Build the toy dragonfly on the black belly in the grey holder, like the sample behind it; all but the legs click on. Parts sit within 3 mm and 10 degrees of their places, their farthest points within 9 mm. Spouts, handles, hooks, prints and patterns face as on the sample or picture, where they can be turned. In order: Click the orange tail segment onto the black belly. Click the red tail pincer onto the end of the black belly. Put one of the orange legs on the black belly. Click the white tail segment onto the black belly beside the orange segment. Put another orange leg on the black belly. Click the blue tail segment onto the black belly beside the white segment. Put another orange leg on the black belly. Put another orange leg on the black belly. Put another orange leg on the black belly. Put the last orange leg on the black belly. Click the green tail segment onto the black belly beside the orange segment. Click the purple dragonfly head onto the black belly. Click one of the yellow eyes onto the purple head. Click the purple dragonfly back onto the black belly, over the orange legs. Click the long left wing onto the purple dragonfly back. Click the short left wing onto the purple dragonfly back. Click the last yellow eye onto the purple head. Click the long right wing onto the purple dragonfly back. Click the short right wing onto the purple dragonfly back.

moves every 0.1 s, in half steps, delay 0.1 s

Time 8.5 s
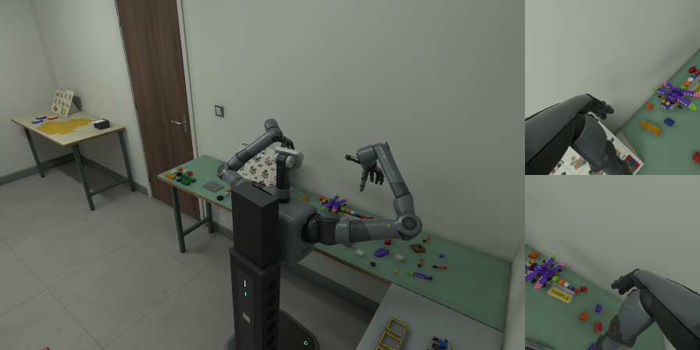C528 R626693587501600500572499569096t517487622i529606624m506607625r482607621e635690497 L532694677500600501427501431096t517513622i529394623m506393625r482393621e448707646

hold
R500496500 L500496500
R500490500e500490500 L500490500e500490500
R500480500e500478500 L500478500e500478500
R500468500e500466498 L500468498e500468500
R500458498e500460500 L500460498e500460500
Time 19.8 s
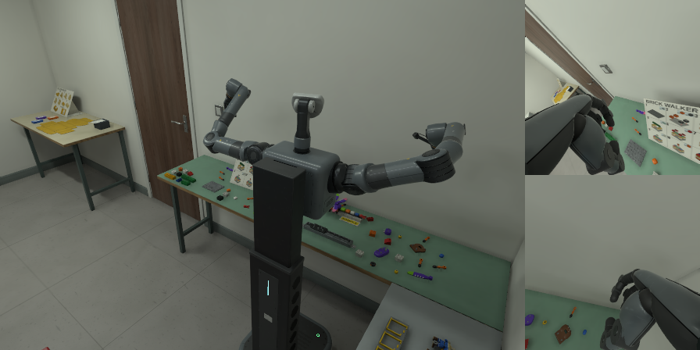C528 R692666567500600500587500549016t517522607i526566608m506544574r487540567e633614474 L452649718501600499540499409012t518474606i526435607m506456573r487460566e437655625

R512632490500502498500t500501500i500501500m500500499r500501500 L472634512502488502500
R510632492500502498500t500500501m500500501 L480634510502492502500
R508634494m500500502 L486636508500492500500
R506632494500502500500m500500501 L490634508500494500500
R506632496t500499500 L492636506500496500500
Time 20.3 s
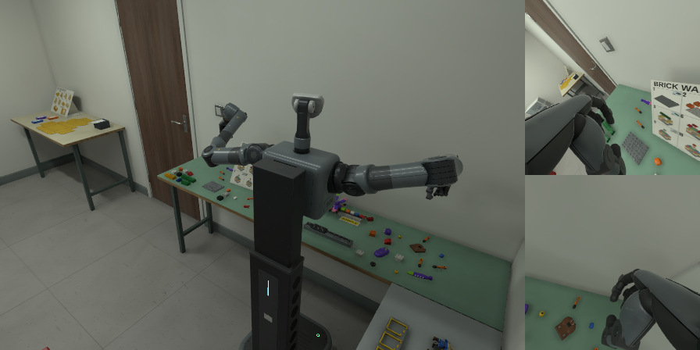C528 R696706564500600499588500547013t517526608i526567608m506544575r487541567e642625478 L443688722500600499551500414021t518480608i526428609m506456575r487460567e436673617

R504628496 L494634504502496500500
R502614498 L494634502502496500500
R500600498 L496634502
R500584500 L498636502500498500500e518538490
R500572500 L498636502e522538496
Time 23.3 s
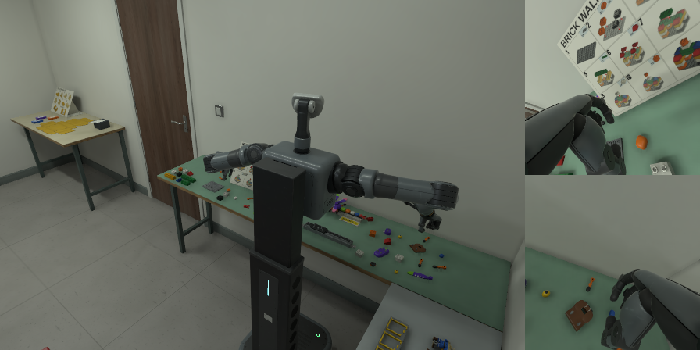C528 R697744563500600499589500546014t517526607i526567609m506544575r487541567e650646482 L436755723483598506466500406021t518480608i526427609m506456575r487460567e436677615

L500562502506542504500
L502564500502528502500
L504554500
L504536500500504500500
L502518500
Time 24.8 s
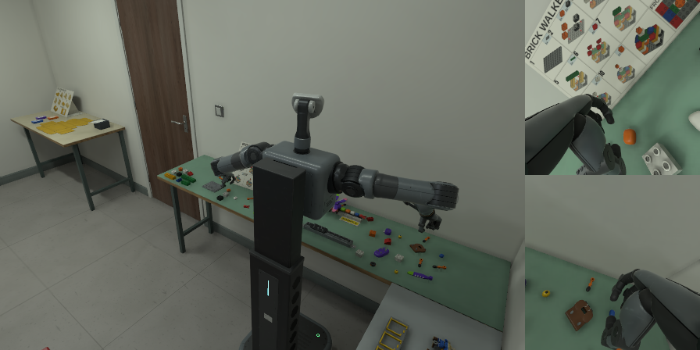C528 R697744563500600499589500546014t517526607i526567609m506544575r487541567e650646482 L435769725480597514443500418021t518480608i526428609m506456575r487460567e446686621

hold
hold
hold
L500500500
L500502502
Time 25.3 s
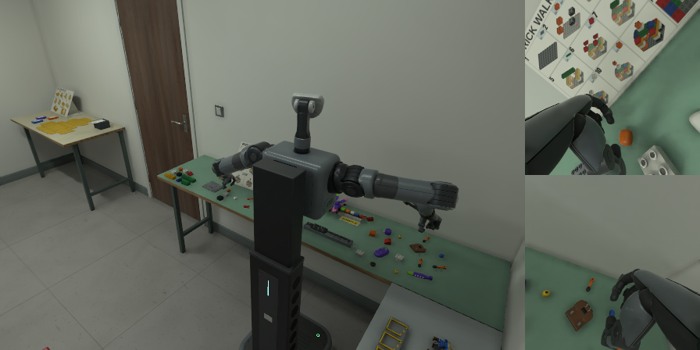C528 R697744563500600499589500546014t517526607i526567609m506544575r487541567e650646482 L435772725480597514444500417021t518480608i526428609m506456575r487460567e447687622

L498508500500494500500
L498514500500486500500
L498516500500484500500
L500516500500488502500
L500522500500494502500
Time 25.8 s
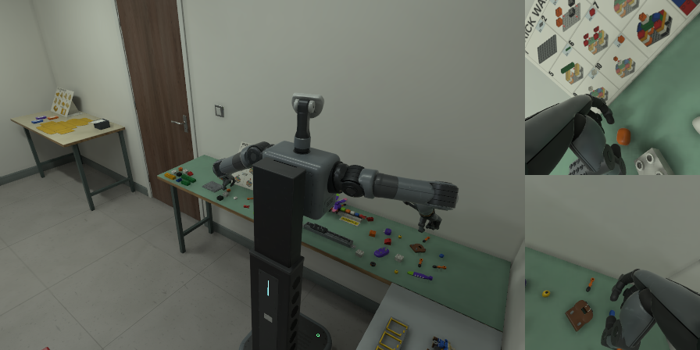C528 R697744563500600499589500546014t517526607i526567609m506544575r487541567e650646482 L435774725479597512450501413021t518480608i526428609m506456575r487460567e448688622

L502524502500498500500
L502520502
L502514500
L500512498
L500516496i500498501
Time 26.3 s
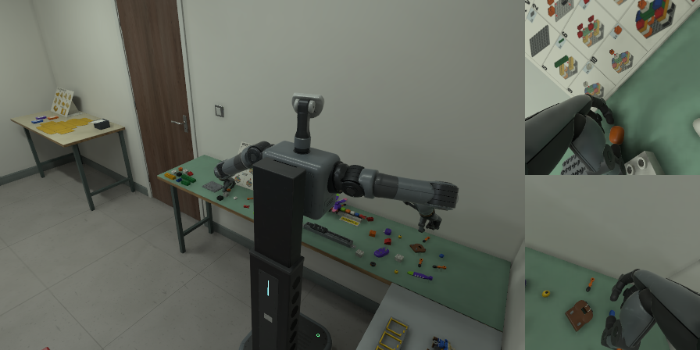C528 R697744563500600499589500546014t517526607i526567609m506544575r487541567e650646482 L435778726479597512453501412021t518480608i526429608m506456575r487460567e451690624

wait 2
Lt499500500i500497502
Li500497503
Lt500497500i500500502
L500508496t500495500i500503502
L500504496
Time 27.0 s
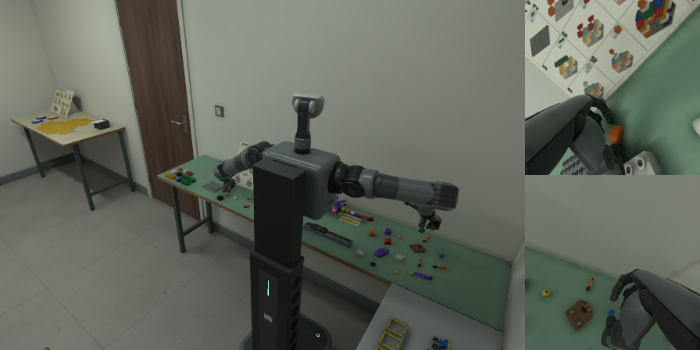C528 R697744563500600500589500546014t517526607i526567609m506544575r487541567e650646482 L435779726479597513453501412019t517479607i526429607m506456575r487460567e452691624

Li500504501
Lt500498500i500504501
Lt500498500i500504500
Lt500498500i500504500
Li500500501
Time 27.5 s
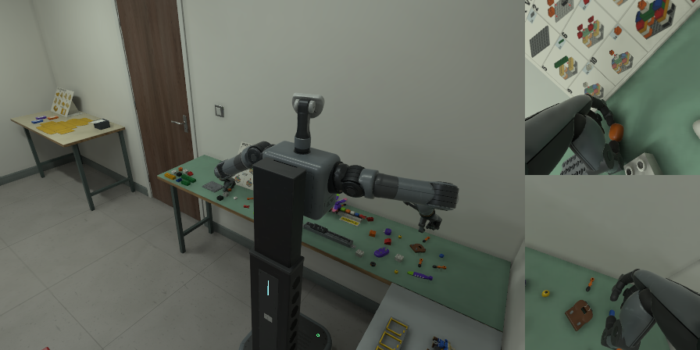C528 R697744563500600499589500546014t517526607i526567609m506544575r487541567e650646482 L435778726479597512453501412012t517474607i526434608m506456575r487460567e452691624

Li500502500m500500499
Lt501497499i500504499m500500497r500500497
Lt501495498i500507498
Lt501495498m500500497r500500497
Lt501494498i500507498m500500497r500500497
L498500496t501493498m500500497r500500497
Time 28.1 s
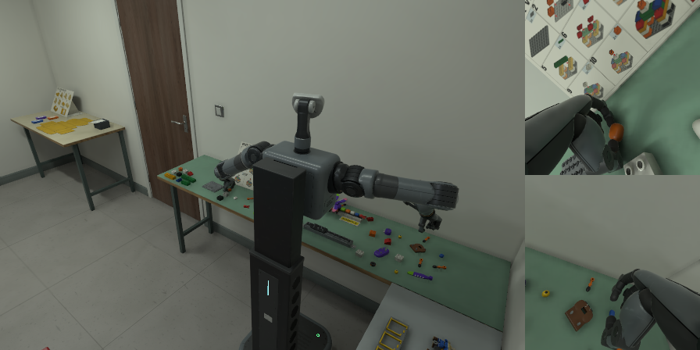C528 R697744563500600499589500546014t517526607i526567609m506544575r487541567e650646482 L435779726479597512453501412010t517472607i526436608m506456572r487460564e452691624

L496476496m500500497
L496446496i499507498m500500497r500500497e452462479
L504412492500502500500m500500497
L520396482500508498500t500497500i500503500m500500497r500499497
L550400465498518498500t499501503i500501503m500500507r500500507
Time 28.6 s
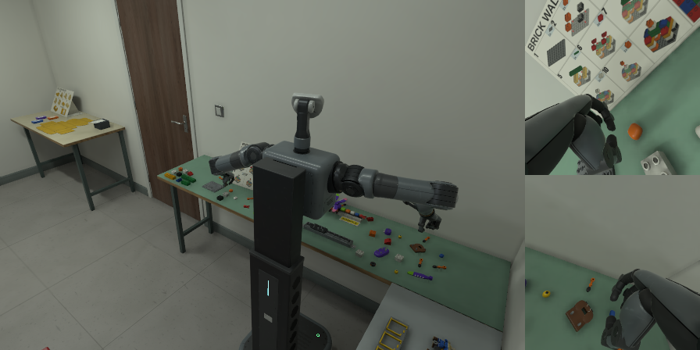C528 R697744563500600499589500546014t517526607i526567609m506544575r487541567e650646483 L437762724479597513450501413000t518465605i525444606m506456567r487459559e439679617

L558432463498520498500t499499503i500501503
L536472482498512498500t499498502i500502502
R500500500 Lt500496500i500504500
R500500502 L500502502t500495500i500505500m500500501
Lt500496500
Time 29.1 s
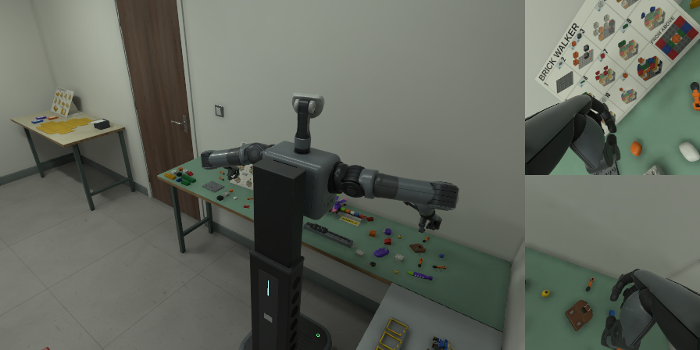C528 R697744563500600499589500546014t517526607i526567609m506544575r487541567e650646482 L446754720481597513442500419000t517463608i525447609m506456574r487460566e433672613

Lt500496500
R500500498 L500498500t500499499i500502499
Lt501498498i500503498m500500498r500500498
Lm500500497r500500497
hold
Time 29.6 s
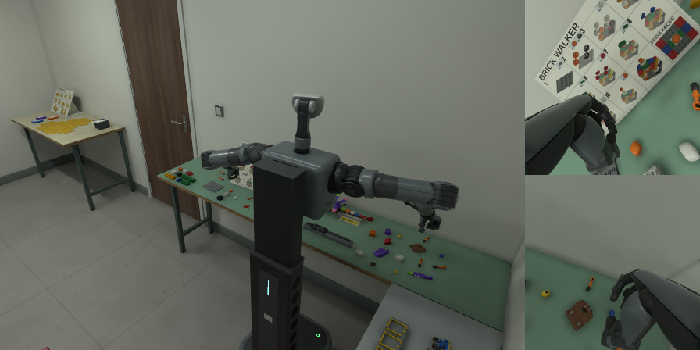C528 R697744563500600499589500546014t517526607i526567609m506544575r487541567e650646482 L446754719482597513442500419000t517461607i524449609m506456574r487460566e433672613

Lt500502500i500498500r500500499
Lt500510502i501488501m500500501r500500501
Lt500517501i502481501m500500503r500500503
Lt500517501i502481500
hold
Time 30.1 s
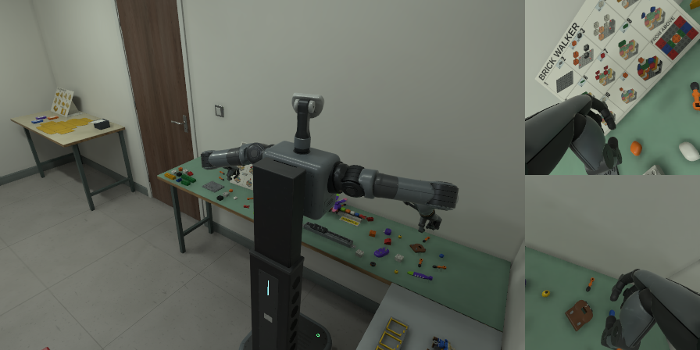C528 R697744563500600499589500546014t517526607i526567609m506544575r487541567e650646482 L446754719482597513442500419009t517472608i526436609m506456574r487460566e433672613

Lt500505499
Li500499500
hold
hold
R500478500 L498498502498490498500
R500462502 L494496502498478496500
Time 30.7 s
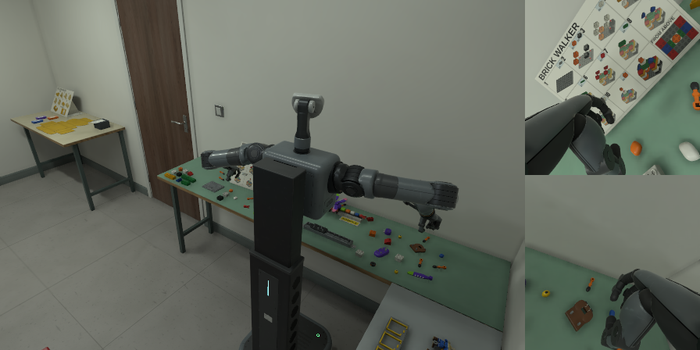C528 R697744563500600499589500546014t517526607i526567609m506544575r487541567e650646482 L446754719482597513443500418021t517479607i526428609m506456575r487460567e433672613

R500488502 L492496502496466494500
R498528500 L490498502496456492500
R498532500 L490498506496448490500
L488500506498442490500
L486502506498440490500
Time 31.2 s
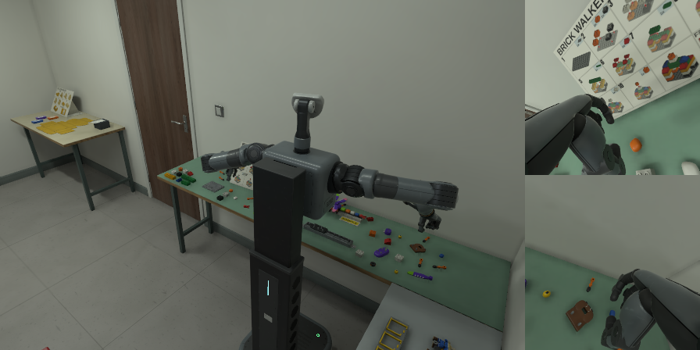C528 R697744563500600499589500546014t517526607i526567609m506544575r487541567e650646482 L444753720487599503477500403021t517479607i526428609m506456575r487460567e434676611

L486508504500442488500
L486518504502442488500
L488534502502444488500
L492552502502454492500
L496566502502468494500
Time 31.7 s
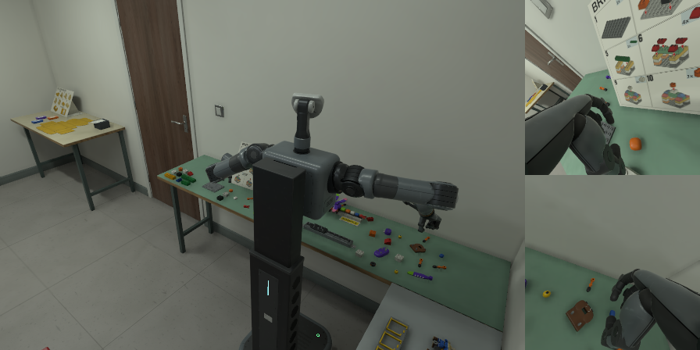C528 R696744563500600499589500546014t517526607i526567609m506544575r487541567e650647482 L440759721498600499529500404021t517479607i526428609m506456575r487460567e440688610

L500566502502482496500
R500500500 L502554502
L502534500500498500500
L500516498
hold
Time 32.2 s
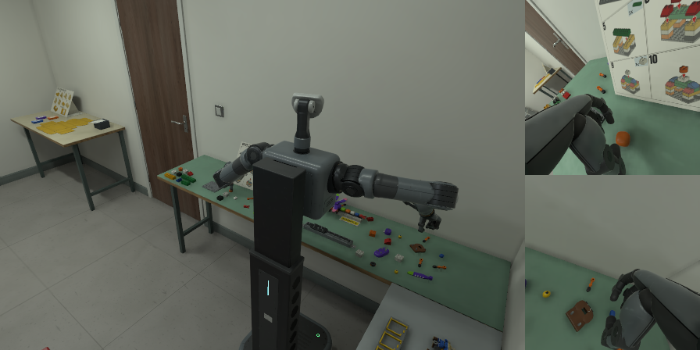C528 R697744563500600499589500546014t517526607i526567609m506544575r487541567e650647483 L440772721501600500540499408021t517479607i526428609m506456575r487460567e449697612

hold
L500500500
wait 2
L500506502500498502500
L500512502
L500516502500498502500
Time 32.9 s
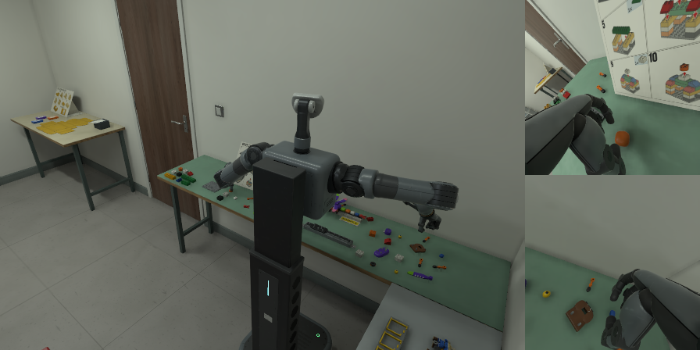C528 R697744563500600499589500546014t517526607i526567609m506544575r487541567e650647483 L439773721500600500541500409021t517479607i526428609m506456575r487460567e449698613

L500516504500498500500
L500520502500498500500
L502524500
L502520500
L500514500
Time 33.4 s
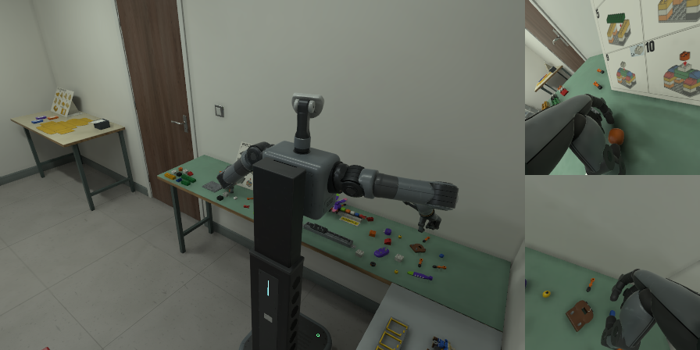C528 R697744563500600499589500546014t517526607i526567609m506544575r487541567e650647483 L439779721500600500542500409021t517479607i526428609m506456575r487460567e453700614

L500510500
L500512500
Li500499501
Li500498502
hold
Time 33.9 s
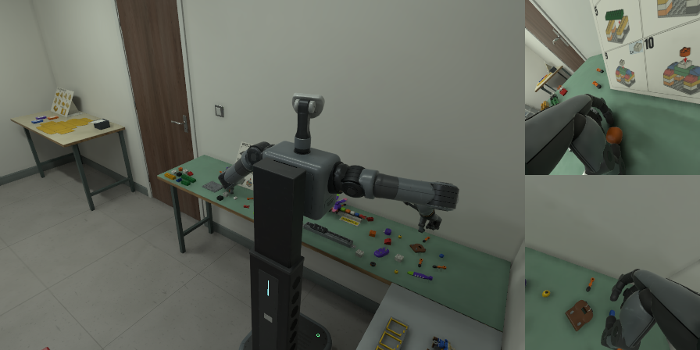C528 R697744563500600500589500546014t517526607i526567609m506544575r487541567e650647483 L439780722499600501542501409020t517479607i526429608m506456575r487460567e454700615

Lt500501501
Lt500498501i500501502
L500508498t500495500i500504501
L500504498
Lt500496500i500505500
Lt500498500i500504500
Lt500498500i500504500
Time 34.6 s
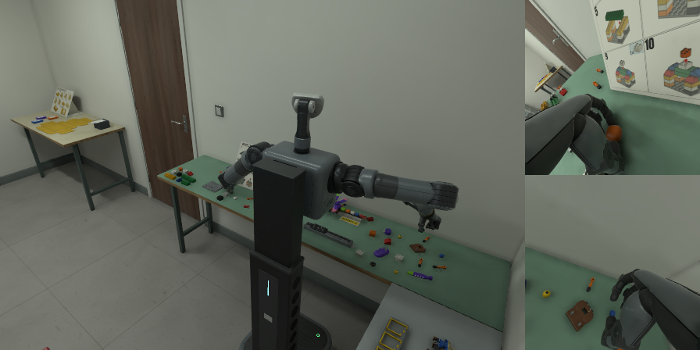C528 R697744563500600499589500546014t517526607i526567609m506544575r487541567e650647483 L439780722499600500542501409014t517475607i526433608m506456575r487460567e454700615

Lt500499500i500502500
Lm500500499
Lt501497499i500504499m500500497r500500497
Lt501495498i500506498
Lm500500497
Lt500493498i499508498m500500497r500500497
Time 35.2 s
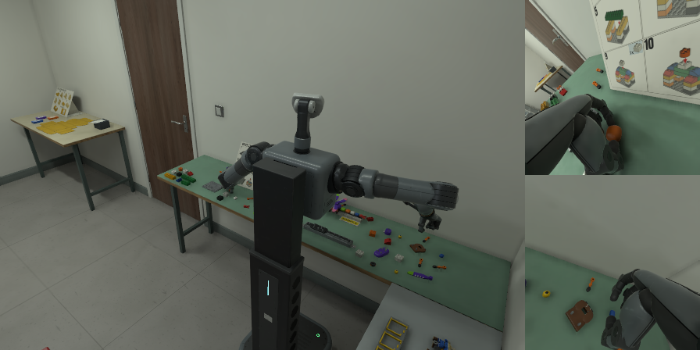C528 R697744563500600499589500546014t517526607i526567609m506544575r487541567e650647482 L439780722499600500542500409012t518474607i526435608m506456573r487460565e454700615

Lm500500497r500500497
L500500498m500500497
L500476496t501493498m500500497r500500497
L500448496m500500497
L506416494
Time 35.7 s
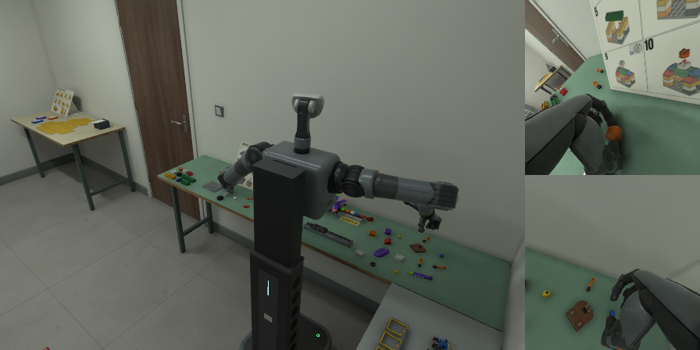C528 R697744563500600499589500546014t517526607i526567609m506544575r487541567e650647482 L439778721499600500542500409010t517473607i526436609m506456568r487460561e453700614

L518398486500504500500m500500497r500499498
R500500498 L546398471500508500500e448466463
L575410459500512500500e455470459
L599440447500518500500m500499498r500499498
L613470441500520498500
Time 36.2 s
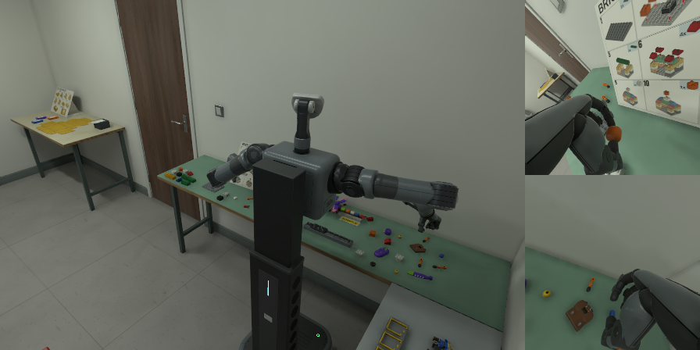C528 R696744563500600499589500546014t517526607i526567609m506544575r487541567e650647482 L449754716499600501537501407010t517473608i526436609m506456565r487459558e441693605

L619490437498520498500
L621496436498522500500
L621500436500522500500e504512484
L621500436500522498500e508512492
L621498436500522498500e514516498
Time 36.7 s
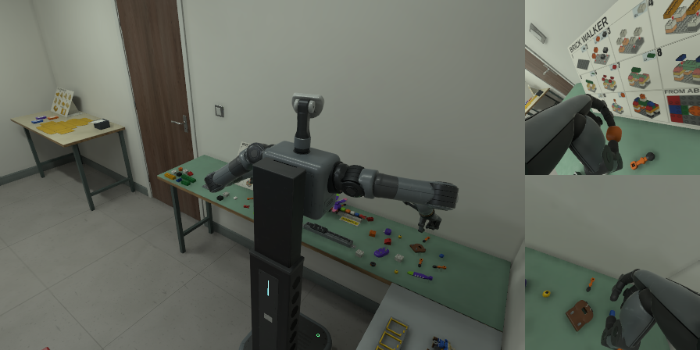C528 R697744563500600499589500546014t517526607i526567609m506544575r487541567e650647482 L481751700499600501519501402011t517473608i526436609m506455563r486458556e440695597

L621498438500520498500e520520504
L621498436498520498500
L621498436498522500500
L621498436500522500500
L621498436500522498500
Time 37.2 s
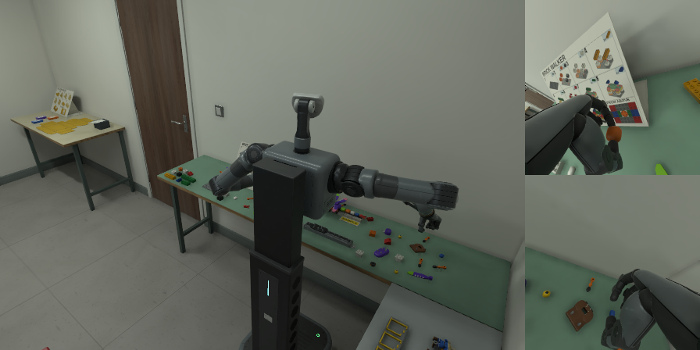C528 R697744563500600499589500546014t517526607i526567609m506544575r487541567e650647482 L513751682499600500499500400011t517473608i526436609m506455563r486458556e446701598

L619498439500522498500e546530525
L619498437500522500500e552530529
L619500437500522500500e562532525
L617500439498520498500e568530521
L605498445498518498500e566526519
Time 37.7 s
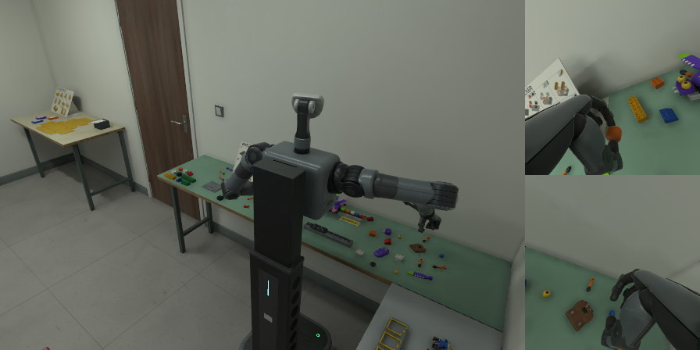C528 R696744563500600499589500546014t517526607i526567609m506544575r487541567e650647482 L546751665499600501479501402011t517473608i526436609m506455563r486458556e459710604

L589498453500516500500t502493498i499508496r500499500e558522517
L570500463500514500500
L552498471500510498500
L528498484
Lt501494498i499507497
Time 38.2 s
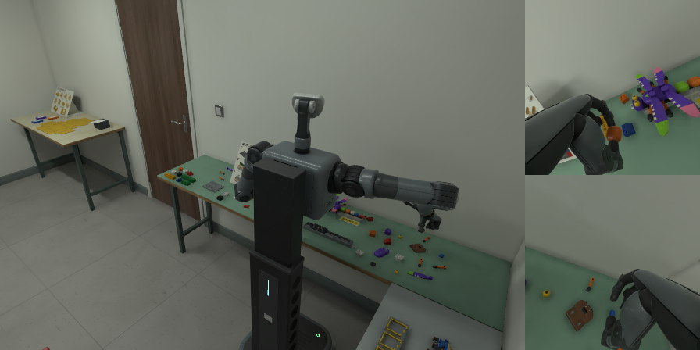C528 R697744563500600499589500546014t517526607i526567609m506544575r487541567e650647482 L568752654499600501467500406011t517473608i526436609m506455563r486457556e474715608

Lt501497499i499504498
L498500500498502500500m500500501r500501501
Lm500500502
L500500502500500500500r500501502
Lt501497499 B500500499
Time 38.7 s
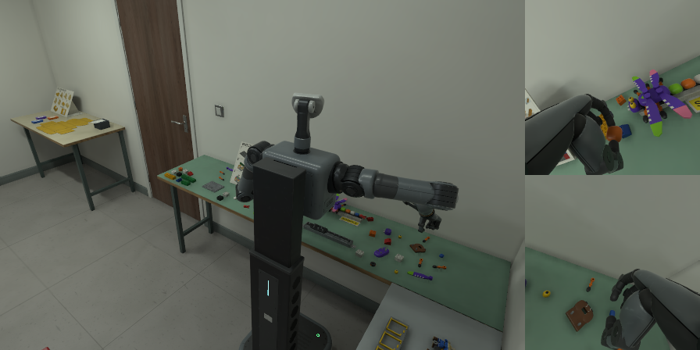C528 R697744563500600499589500546014t517526607i526567609m506544575r487541567e650647482 L569751653499600500465500406011t517473608i526436609m506455564r486458557e475715608

B500500489
B500500472
R500500496 L500500498 B500500452
R502500494 L502498496 B500500440
B500500438
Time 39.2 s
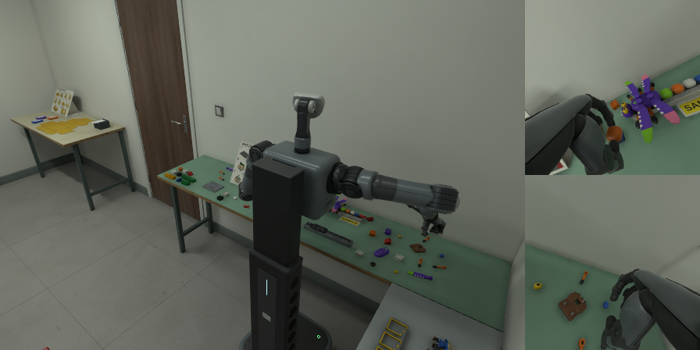C528 R698744552500600499592500540014t517526607i526567609m506544575r487541567e646646474 L577752651500600500459500409012t518474608i526436609m506455565r487458558e480715612

L502498498 B500500445
B500500458
B500500477
L496502504
R500500506
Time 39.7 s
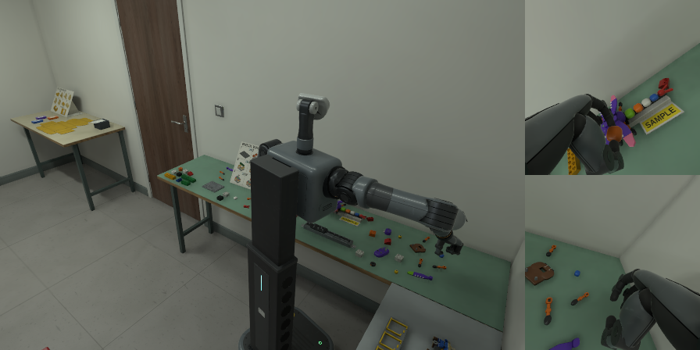C528 R699744520500600500597500523014t517526607i526567609m506544575r487541567e633646454 L598751639499600500444500417012t518474608i526436609m506455565r487458558e495715619

R500500504
hold
hold
hold
L504500494500514500500
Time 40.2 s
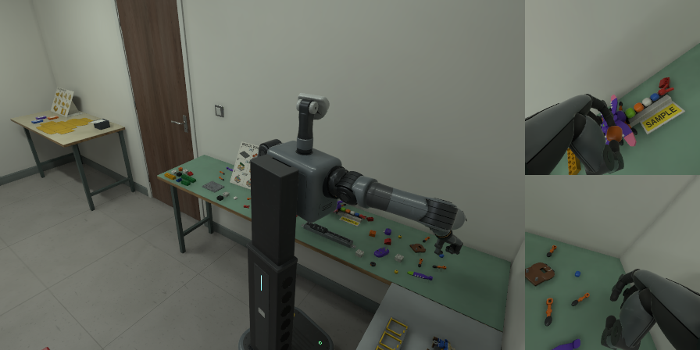C528 R699744522500600499597500523014t517526607i526567609m506544575r487541567e633647455 L597751640499600500444500417012t518474608i526436609m506455565r487458558e494715619

L508500490500530500500
L510500484500546500500
L514500480500556500500
L516500476500564500500t500497498m500500501
L518500472500570498500t500496498e489458558
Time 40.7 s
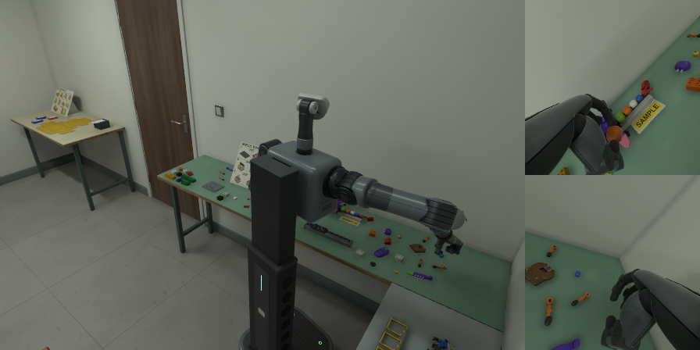C528 R699744522500600499597500523014t517526607i526567609m506544575r487541567e633647455 L599752637499600500421500438012t518474608i526436609m506455565r487458558e491712625

L518500472500572498500t500495498i500505498m500500499r500499499
L518502472500574500500t500494498i499506497
L518500472498576500500i500507497m500500498
L518502472498574500500t501493498i499508497r500500499
L518504472500574500500
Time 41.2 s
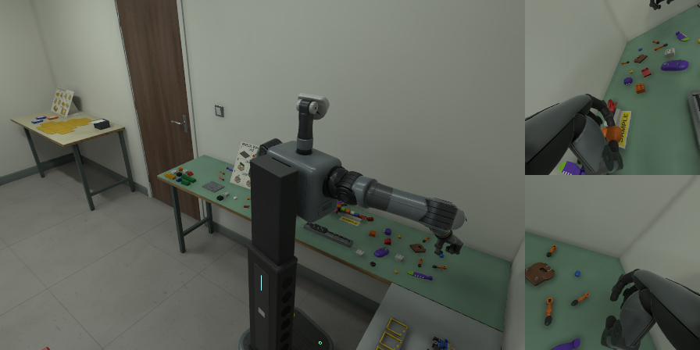C528 R699744522500600499597500523014t517526607i526567609m506544575r487541567e633647455 L604752629500600501400500500011t517473608i526436609m506455564r486457557e492700640

L518508470500576500500
L518514470498576500500
L518524472498574502500
L518538472498574502500
L518552474498570500500
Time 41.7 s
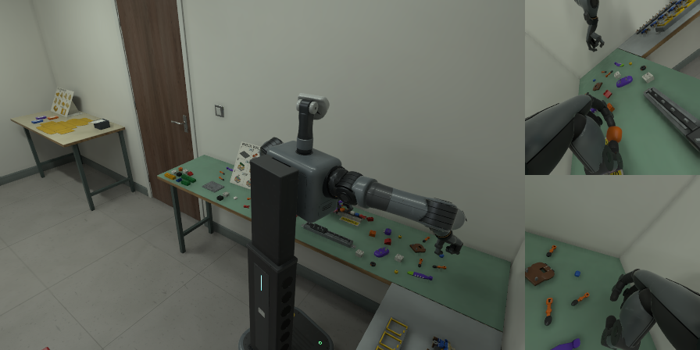C528 R699744522500600499597500523014t517526607i526567609m506544575r487541567e633647455 L609755622500600501422500562011t517473608i525436609m506455564r486457557e507689652

L514568478498556500500
L510578484500540500500
L506570492500522500500
L502554496
L500534500
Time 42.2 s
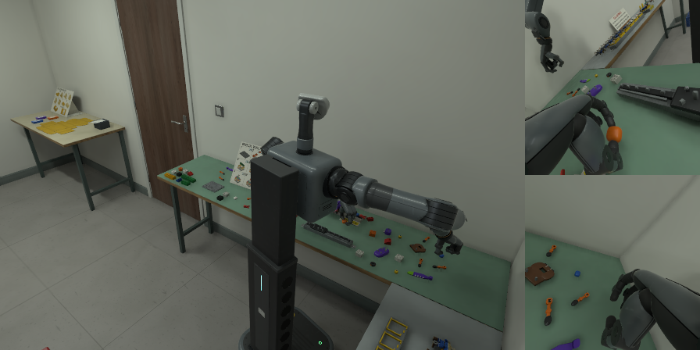C528 R699744522500600499597500523014t517526607i526567609m506544575r487541567e633647455 L613772618500600500456500590011t517473608i525436609m506455564r486457557e524693647

L498520500t502495498i500505498
L500512500t502497499i500503499
L500512500i500503498m500500501r500500501
L500510500
L500508500m500500502
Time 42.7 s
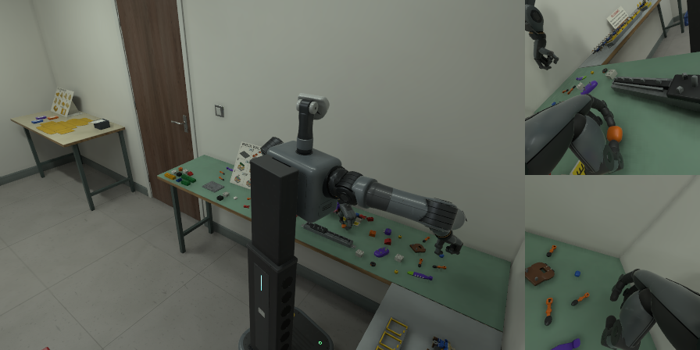C528 R699744522500600499597500523014t517526607i526567609m506544575r487541567e633647455 L613779617500600500456500590011t518473608i526436609m506455564r486457557e525696645

hold
L500502500
L500502500
hold
hold
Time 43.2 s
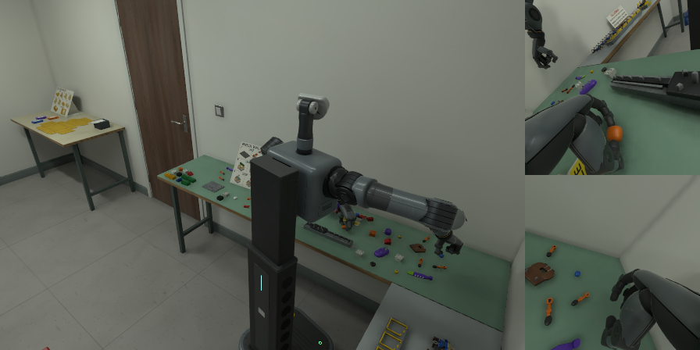C528 R699744522500600499597500523014t517526607i526567609m506544575r487541567e633647455 L613780618500600500456500590012t518474608i526436609m506455566r486457558e526696644

hold
L500502500
L500506500
hold
hold
hold
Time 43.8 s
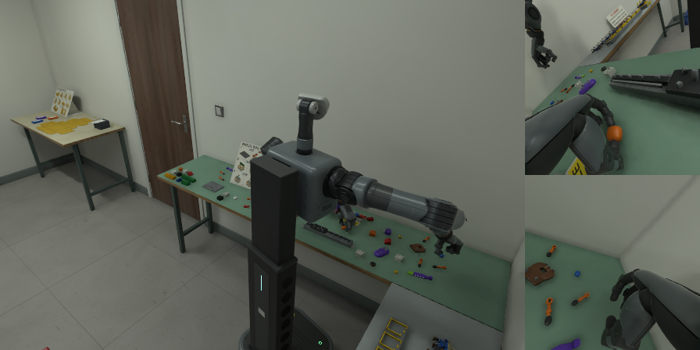C528 R699744522500600499597500523014t517526607i526567609m506544575r487541567e633647455 L613781618500600500456500590012t518474608i526436609m506455566r486457558e526697644

L500502500
L500506500
hold
Lt500497499r500501501
hold
hold
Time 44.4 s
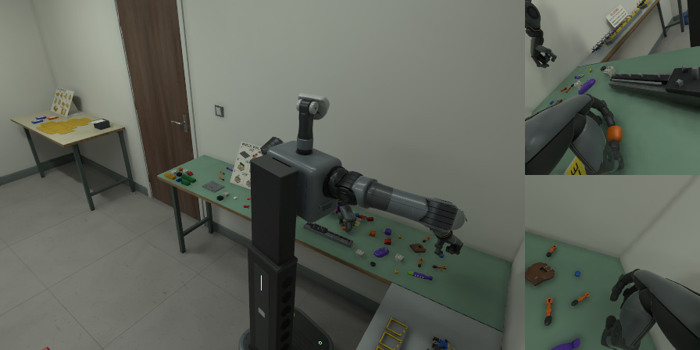C528 R699744522500600499597500523014t517526607i526567609m506544575r487541567e633647455 L613782617500600500456500590012t518474608i526436609m506455566r487458558e526697644

L500504500
L500506500
L498506500
Lt500496499i500504499
Li500505498m500500499r500499499
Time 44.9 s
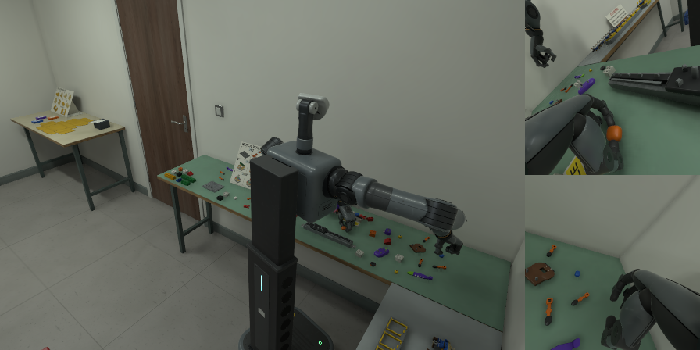C528 R699744522500600499597500523014t517526607i526567609m506544575r487541567e633647455 L613782618500600500456500590011t517473607i526436608m506455566r487458558e526697644

Lt500495498i500506498
L500504500t500496499i500505498
L500502500t500499500i500502500r500501500
L500500500t500501500i500499500m500500501r500501501
Lt500502500i500498500
L500500500t500503500i500498500
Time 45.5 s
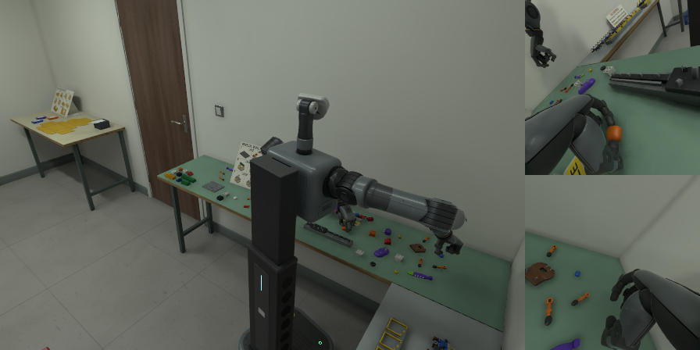C528 R699744522500600499597500523014t517526607i526567609m506544575r487541567e633647455 L613782618500600500456500590013t517474607i526434609m506455565r487458558e526697644

L500496500t500503500i500498500
L498492500t500506500i500494500m500500501r500500501
L498484500i500493500m500501505r500501504
L498478500m500500506r500501505
L500484500m500500506r500501505
Lm500500505r500501504
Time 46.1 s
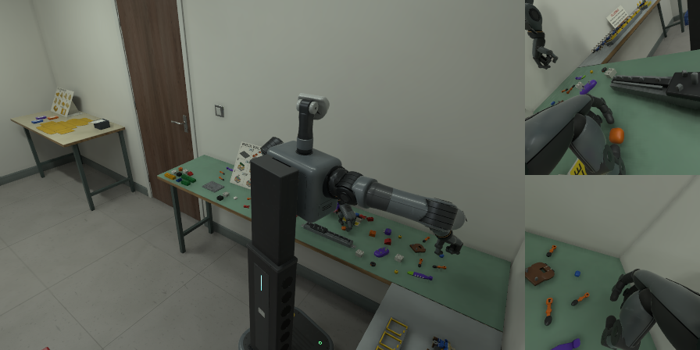C528 R699744522500600499597500523014t517526607i526567609m506544575r487541567e633647455 L613779617500600500456500590022t517480607i526427609m506456570r487459562e525696645

Lr500500503
Lr500500502
L500496500
L500476500500502500500t501498500i500502499
L498456500500504500500t500499500i500502500
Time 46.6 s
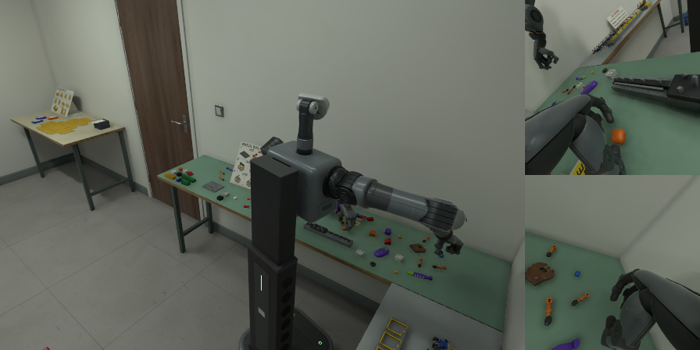C528 R699744522500600499597500523014t517526607i526567609m506544575r487541567e633647455 L613778617500600500456500590023t517481607i526426609m506456574r487460566e525696645

L498442500500516500500t500498500i500502500
L500442502500530500500t500495499i499505499m500500497r500500497
L502468500500540500500t500500501i500500501m500500501r500500501
L502502500500542500500m500500501r500500501
L500526500500532500500i500497501
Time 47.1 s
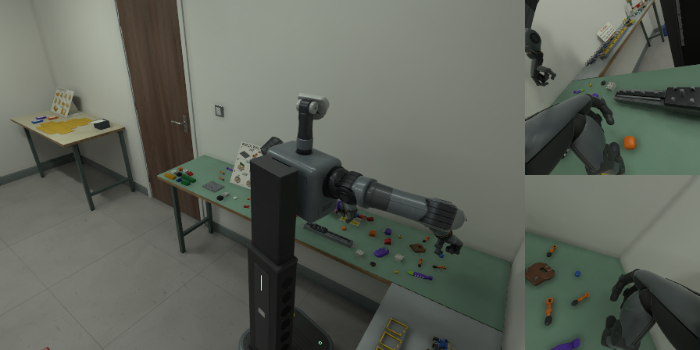C528 R699744522500600499597500523014t517526607i526567609m506544575r487541567e633647455 L613766617500600500478500598018t517477607i526430609m506456574r487460565e530691647

L500536500500520500500t500501500
L500528500
L500516500
L500506500500500500500
hold
